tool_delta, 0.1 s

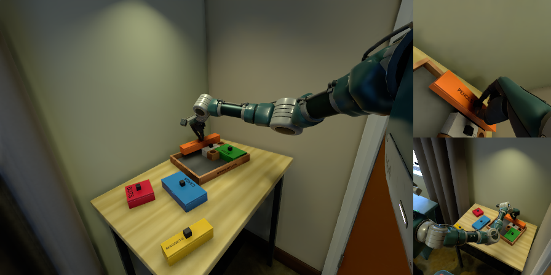R -50 353 855, 22 95 23, -59 -6 80, 4, tips 15 34 124, 15 62 125, 7 44 74, -10 40 66, -20 36 58. Base. Camera 1211, -2 39 92, 100 6 0

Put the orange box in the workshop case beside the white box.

R502497505500500500496t500503499i500497499m500500500r500500500l500501500 B500500500
